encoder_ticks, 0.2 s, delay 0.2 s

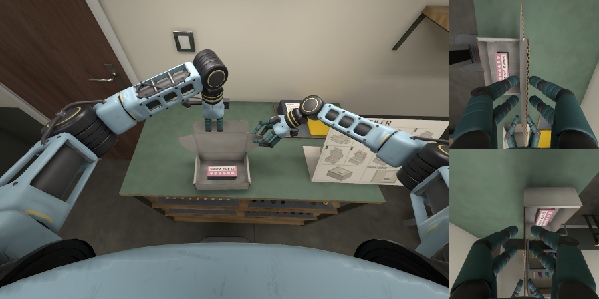R joints 60 47 -78 79 114 -58 -166, 514 -138 1027, -1 67 -74, -100 -2 0, 19, tips 18 -17 131, 19 18 131, -19 18 131, -19 -19 131. L joints 72 17 -73 85 67 -98 -116, 508 34 1119, 8 1 -100, 100 2 8, 15, tips 18 15 131, 19 -16 131, -19 -17 131, -19 17 131. Torso joints 888. Base. Head 0 58. Camera 125 -2 1573, 53 0 -85, 0 -100 0
2727,2585,1157,2950,3346,1384,155,19,18,-17,131,19,18,131,-19,18,131,-19,-19,131,2862,2246,1220,3020,2808,936,731,15,18,15,131,19,-16,131,-19,-17,131,-19,17,131,888,0,0,2048,2049,2709

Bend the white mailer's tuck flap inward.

2725,2583,1156,2949,3344,1388,157,4,18,-8,131,19,11,131,-19,12,131,-19,-13,131,2812,2355,1062,3375,2402,999,1001,1,18,10,131,19,-9,131,-19,-10,131,-19,12,131,888,0,0,2048,2050,2708
